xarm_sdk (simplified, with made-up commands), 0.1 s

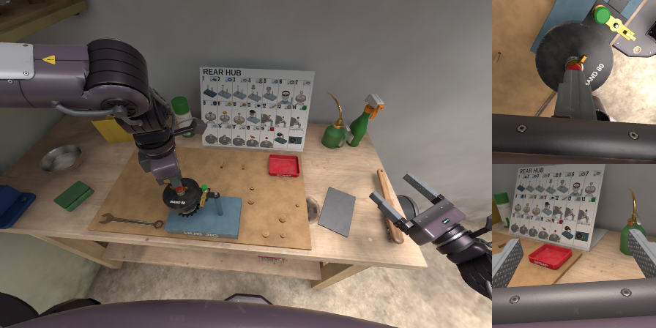R 414 -334 214, 86 51 0, 51 -86 0, 110. L 391 199 215, 0 1 -100, -89 -46 0, 0. Base. Camera 130 4 622, 63 5 -78, 8 -100 0
right.set_servo_cartesian([414.3, -333.7, 214.3, -37.7, -89.8, -111.8])
right.set_gripper_position(850)
left.set_servo_cartesian([390.7, 199.1, 215.1, 180.0, 0.3, -62.7])
left.set_gripper_position(0)
base.move(0.0, 0.0, 0.0)

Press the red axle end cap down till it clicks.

right.set_servo_cartesian([414.4, -333.9, 214.1, -38.5, -89.8, -110.9])
left.set_servo_cartesian([390.7, 199.1, 214.3, 180.0, 0.2, -62.8])
base.move(-0.1, 0.0, 0.0)
